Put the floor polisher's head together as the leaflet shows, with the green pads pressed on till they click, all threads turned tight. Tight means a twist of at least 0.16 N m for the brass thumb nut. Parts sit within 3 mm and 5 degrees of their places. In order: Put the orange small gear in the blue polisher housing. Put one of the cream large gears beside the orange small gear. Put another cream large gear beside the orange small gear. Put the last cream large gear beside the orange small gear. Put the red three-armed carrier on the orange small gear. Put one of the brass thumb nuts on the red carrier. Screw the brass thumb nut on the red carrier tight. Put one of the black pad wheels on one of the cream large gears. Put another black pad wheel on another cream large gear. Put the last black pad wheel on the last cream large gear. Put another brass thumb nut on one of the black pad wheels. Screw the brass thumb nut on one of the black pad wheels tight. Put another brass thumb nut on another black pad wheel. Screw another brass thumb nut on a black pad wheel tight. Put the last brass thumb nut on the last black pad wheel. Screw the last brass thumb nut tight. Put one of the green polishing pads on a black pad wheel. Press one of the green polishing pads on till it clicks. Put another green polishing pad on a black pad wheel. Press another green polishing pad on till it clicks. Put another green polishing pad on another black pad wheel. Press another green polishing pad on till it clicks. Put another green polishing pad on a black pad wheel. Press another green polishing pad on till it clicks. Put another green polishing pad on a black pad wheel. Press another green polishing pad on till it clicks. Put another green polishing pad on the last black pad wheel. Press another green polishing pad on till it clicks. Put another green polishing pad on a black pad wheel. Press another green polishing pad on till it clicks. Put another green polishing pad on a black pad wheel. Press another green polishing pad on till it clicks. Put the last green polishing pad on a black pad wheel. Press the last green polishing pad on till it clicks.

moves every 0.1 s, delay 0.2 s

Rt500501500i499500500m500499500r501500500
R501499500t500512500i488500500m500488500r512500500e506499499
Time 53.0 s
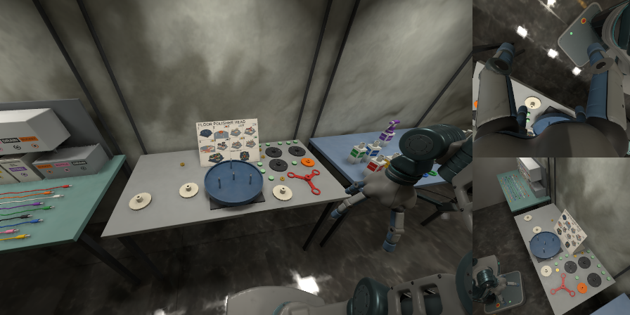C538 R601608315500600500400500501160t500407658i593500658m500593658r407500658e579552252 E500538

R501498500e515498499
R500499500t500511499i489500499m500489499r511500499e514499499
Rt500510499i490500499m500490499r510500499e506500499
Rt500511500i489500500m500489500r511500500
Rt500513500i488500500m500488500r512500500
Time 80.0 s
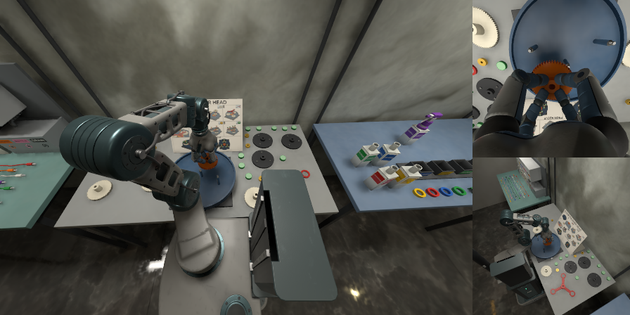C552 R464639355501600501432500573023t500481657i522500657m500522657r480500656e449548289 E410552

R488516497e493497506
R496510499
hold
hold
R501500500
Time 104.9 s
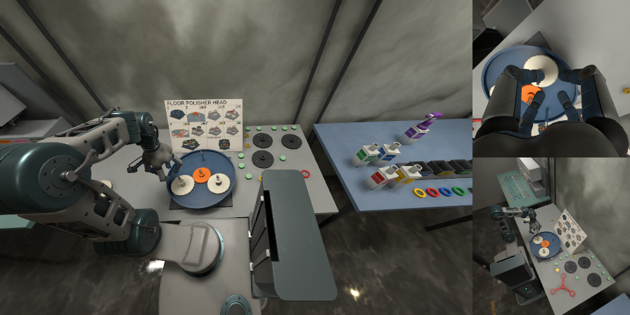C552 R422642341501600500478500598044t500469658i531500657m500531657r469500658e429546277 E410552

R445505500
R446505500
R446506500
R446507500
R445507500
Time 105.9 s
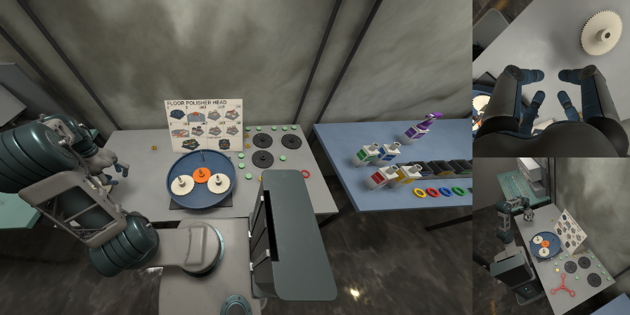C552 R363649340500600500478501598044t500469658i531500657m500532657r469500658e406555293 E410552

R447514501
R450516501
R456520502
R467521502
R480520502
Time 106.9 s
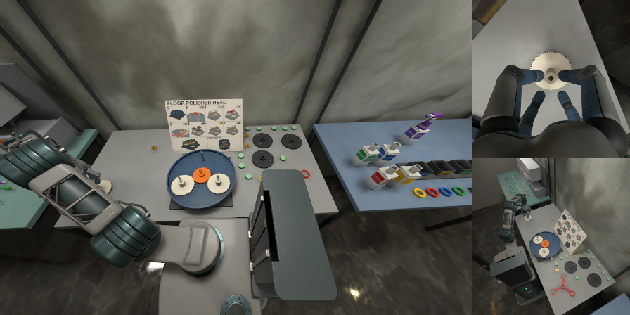C552 R327663340500600500478500598044t500469658i531500657m500532657r469500658e384574303 E410552

hold
hold
R501509500
R502519499
R502523499
R501520500
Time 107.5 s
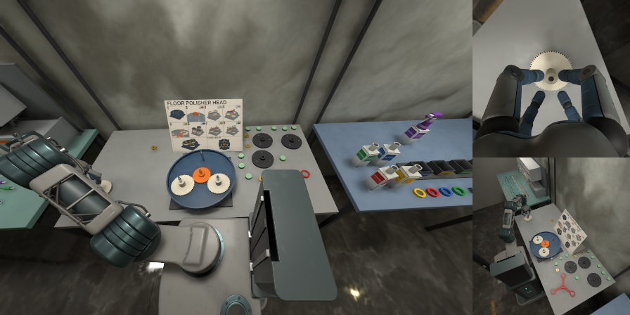C552 R328667340500600500478500598044t500469658i531500657m500532657r469500658e384576303 E410552

R500515500
R500509500
R500504500
hold
hold
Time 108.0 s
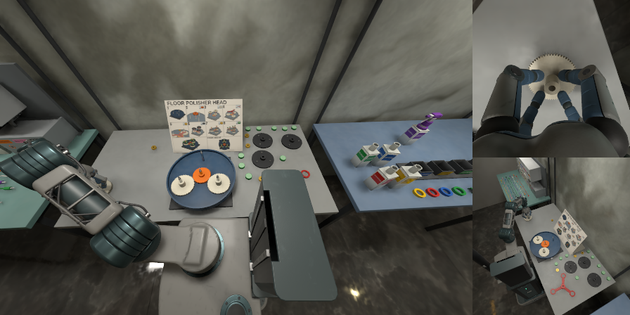C552 R328674340500600500478500598044t500469658i531500657m500532657r469500658e382578304 E410552

R500500500t500505500i495500500m500495500r505500500
hold
Rt500505500i495500500r505500500
Rt500505500i495500500m500495500r505500500
Rt500505500i495500500m500495500r505500500
Rt500505500i495500500m500495500r505500500
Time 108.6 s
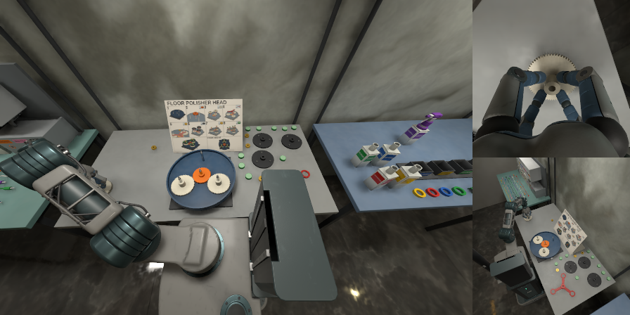C552 R328674340500600500478500598032t500475658i526500657m500526657r474500658e382578304 E410552

Rt500505500i501500500m500495500r505500500
Rt500500499i501500500m500500499r502500500
Rt500508496i488500495m500489495r511500495
Rt500513493i478500490m500479490r519500490
Rt500515493i478500489m500478489r521500489
Rr520500489
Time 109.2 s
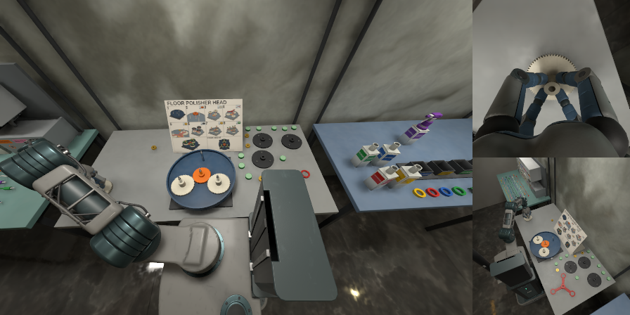C552 R328674340500600500478500598025t500479657i523500657m500523657r479500658e382578304 E410552

hold
hold
R501490500e502499495
R504479501e506492494
R514471504
R526468508t500514493i478500489m500478488r521500488
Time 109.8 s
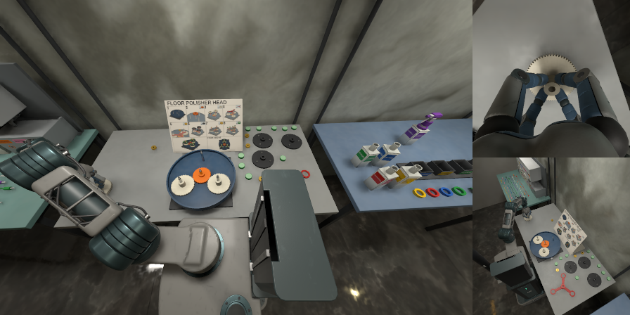C552 R329670340500600500478500598023t500480657i522500657m500522657r480500657e384577302 E410552

R537471512t500516492i475500487m500475486r524500486
R544475512t500518491i473500485m500472484r526500484
R548479514t500519490i471500483m500471483r528500483
R549481515
R550484515t500518490
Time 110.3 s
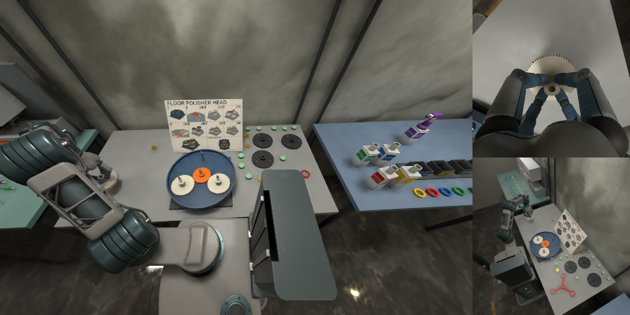C552 R349656346499600500478500598023t500480657i522500657m500522657r480500657e397563300 E410552

R551487515
R551489516
R551490516
R552490516
R552490515
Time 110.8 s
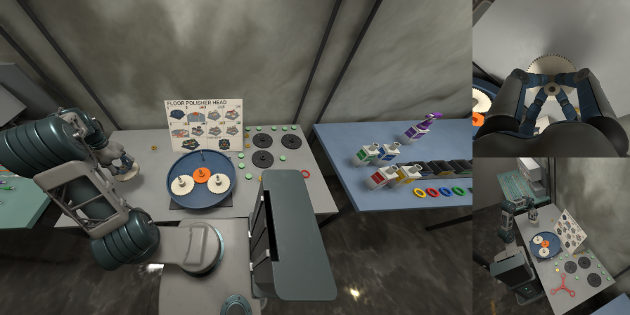C552 R376650354499600500478500598023t500480656i522500657m500522657r480500657e412554299 E410552

R551490515
R550491516
R551491516
R552491515
R551490515
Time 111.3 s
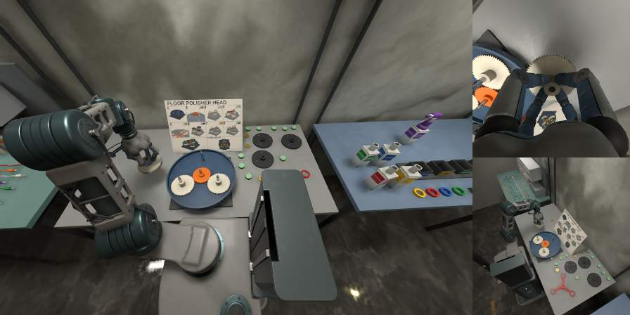C552 R403645362500600500478500598023t500480656i522500657m500522657r480500657e423550299 E410552

R551491515
R551492516
R551492516
R551492516
R551493515
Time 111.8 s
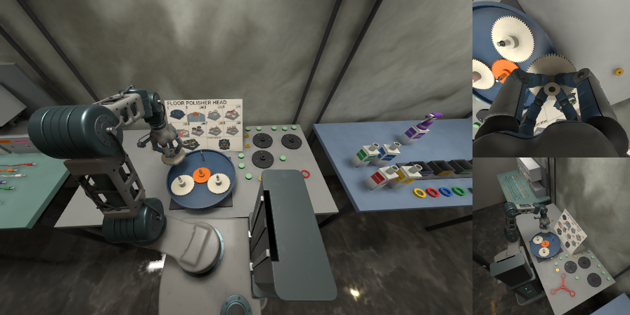C552 R431640370500600500478500598023t500480656i522500657m500522657r480500657e432549303 E410552

R548494514
R544496513
R533499510
R522502507
R510501503
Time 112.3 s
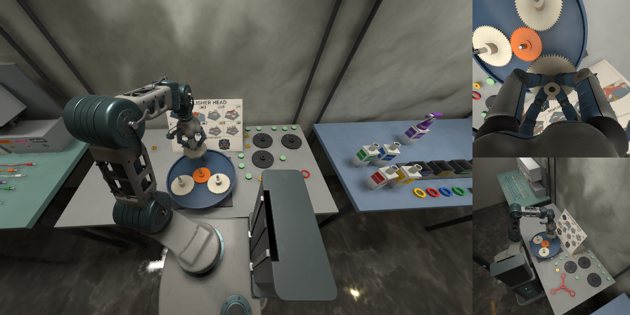C552 R455638377500600499478500598023t500480656i522500657m500522657r480500657e440549311 E410552

R503500501
hold
hold
hold
hold
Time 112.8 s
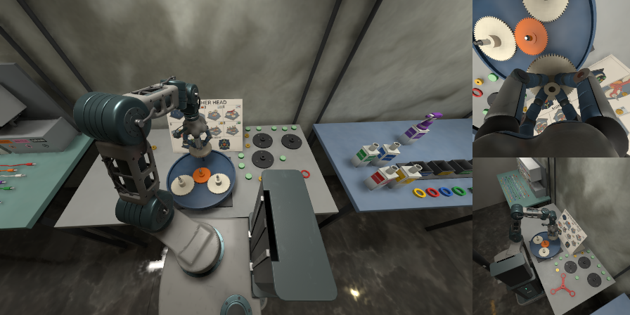C552 R457638378500600500478500598023t500480656i522500657m500522657r480500657e441549312 E410552

hold
R500504499
R501509499501500500500
R501513500
R500515500
R499519500
R500522500
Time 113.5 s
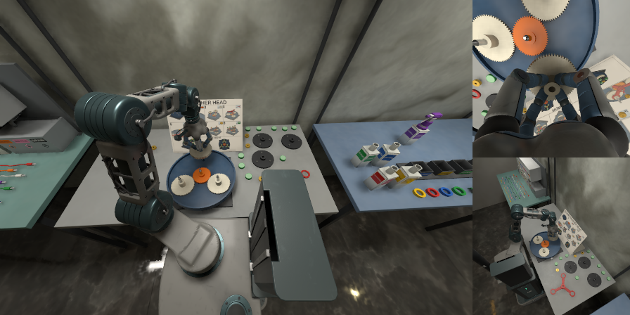C552 R457643378500600500478500598023t500480656i522500657m500522657r480500657e441550313 E410552

R500524499t500517491i471501483m499471482r528501483
R500524499e501508509
R500524499e501509510
R500524499e502508511
R501518500e502505508
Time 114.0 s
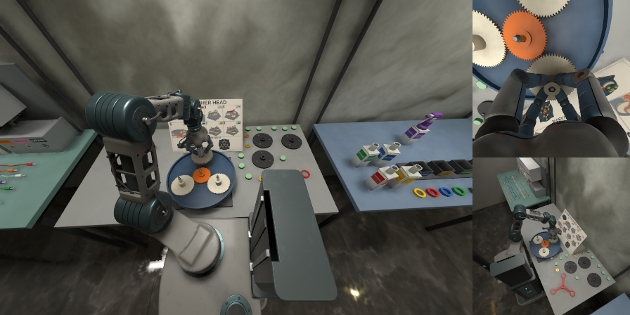C552 R457655378500600500478500598023t500480657i522500657m500522657r480500657e442553318 E410552

R501511500
R500505499
hold
hold
Rt500513494i478501488m499477488r521501488
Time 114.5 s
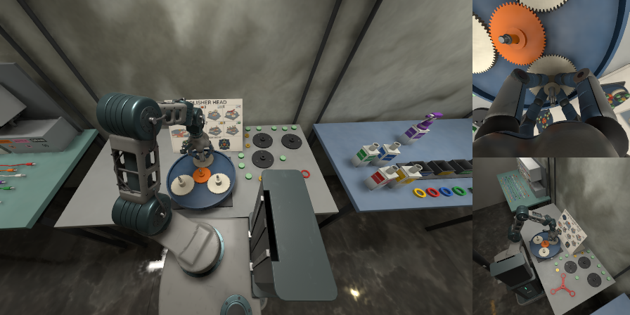C552 R457662378500600501478499598023t500480657i522500657m500522657r480500657e443555321 E410552

Rt500504499i492500497m500492497r508500497
Rt500499500i501500500m500501500r499500500
Rt500497500i503500500m500503500r497500500
Rt500495499i505500499m500505499r495500499
Rt500490500i509500500m500509500r490500500
Ri507500500m500509500
Rt500495501m500504501
R500498500i501500500r498500500
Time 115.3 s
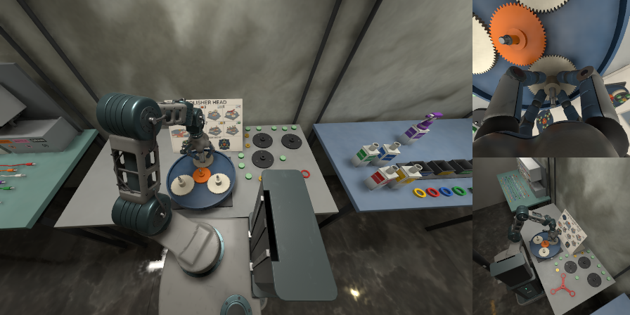C552 R457662377500600500478500598042t500470657i531500657m500531657r471500657e443555321 E410552

R500489500m500499500
R500479500
R500468501
R501463500t500495500i505500500m500505500r495500500
R508470498
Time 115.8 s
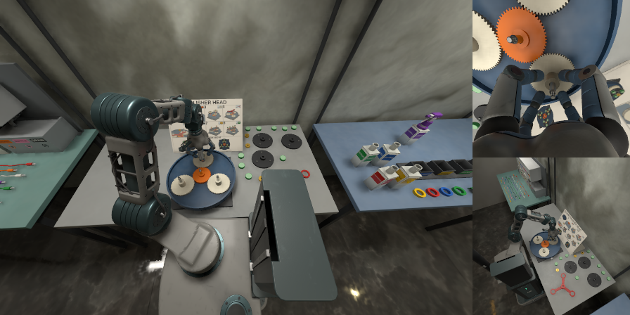C552 R457654378500600501478499598044t500469658i532500657m500532658r469500657e442552317 E410552

R516481496i504500500
R531491493499501500500
R543497490
R551501488500501501500
R554502487500502500500
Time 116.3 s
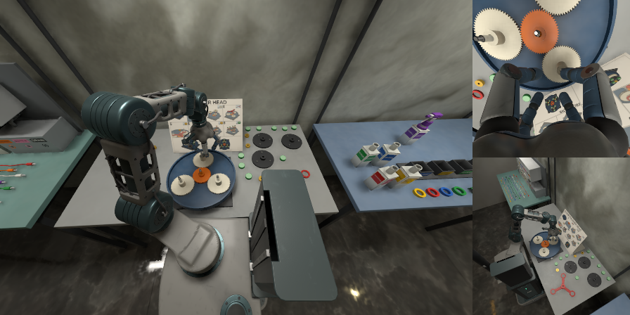C552 R470644374500600500479500598054t500464658i536500657m500537658r464500657e445550313 E410552

R555503486
R555503486500501500500
R556504487500501500500
R556504487
R555504487500501499500
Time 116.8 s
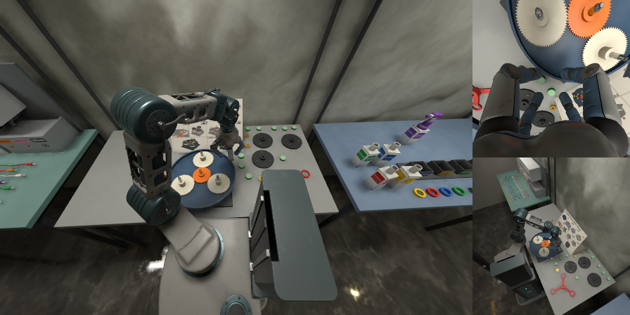C552 R499646367499600500481499598054t500464658i536500657m500537658r464500657e457551317 E410552

R554505486500502499500
R555505486
R555505486500501500500
R555504487500502500500
R555505487
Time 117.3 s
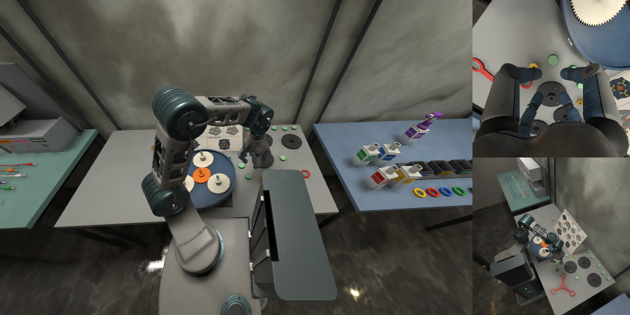C552 R528648359500600500483500599054t500464658i536500657m500537658r464500657e474554322 E410552

R554506487500501499500
R554508487500501499500
R554511487
R552515488500502499500
R546522489
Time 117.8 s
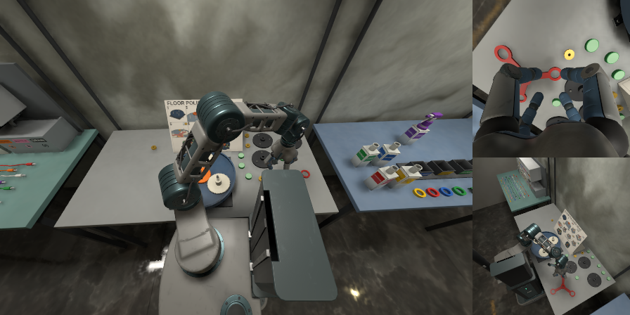C552 R557652352499600500485500599054t500464658i536500657m500537658r464500657e496561325 E410552

R537527491
R523526495e522519502
R511521498501501500500
R503512499
hold
